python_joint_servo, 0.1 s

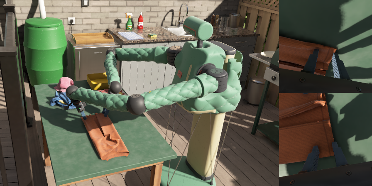R joints 77 50 -94 126 -126 79 80, 663 -166 819, 35 0 -94, 0 -100 0, 33. L joints 83 5 -96 66 -77 91 -119, 810 -171 819, -34 0 -94, 0 -100 0, 34. Torso joints 626. Base. Camera 1232 1521 1856, -40 -81 -44, -91 41 7
right.servo_j([1.339, 0.881, -1.643, 2.198, -2.200, 1.387, 1.391])
right.gripper.move(0.033)
left.servo_j([1.442, 0.079, -1.670, 1.147, -1.343, 1.584, -2.084])
left.gripper.move(0.034)
torso.move(0.626)
base.move(0.000, 0.000, 0.000)

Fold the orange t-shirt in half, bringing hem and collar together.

right.servo_j([1.337, 0.876, -1.643, 2.196, -2.203, 1.387, 1.395])
right.gripper.move(0.029)
left.servo_j([1.440, 0.084, -1.672, 1.151, -1.344, 1.583, -2.085])
left.gripper.move(0.031)
